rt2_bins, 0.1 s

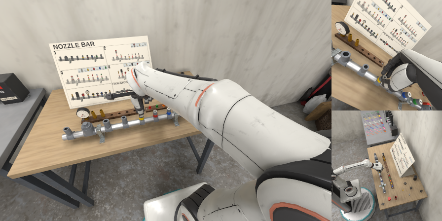R 523 120 119, 0 0 -100, 100 0 0, 13, tips 21 47 177, 34 81 179, 9 80 178, -14 59 84, -30 58 76. Base. Camera 19 134 597, 69 -20 -70, -28 -96 0

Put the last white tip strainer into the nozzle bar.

0 128 128 131 128 128 129 217 128 126 128 128 131 128 128 131 128 128 128 129 128 128 128 128 128 128
